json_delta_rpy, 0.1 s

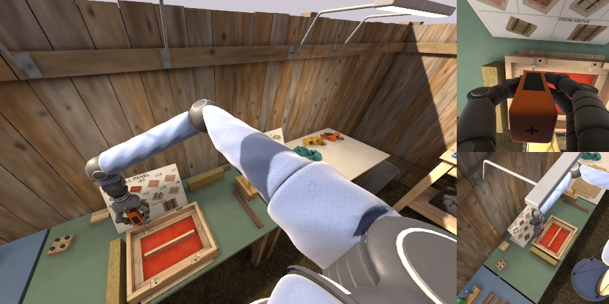R 722 172 190, 0 0 -100, 2 -100 0, 36, tips 0 -29 176, 15 29 177, -15 29 178. Base. Camera 136 -43 931, 71 -38 -60, -47 -88 0

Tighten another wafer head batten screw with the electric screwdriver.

{"arm": {"position": {"x": -0.3, "y": -0.1, "z": -2.3}, "grip": 0.14}}
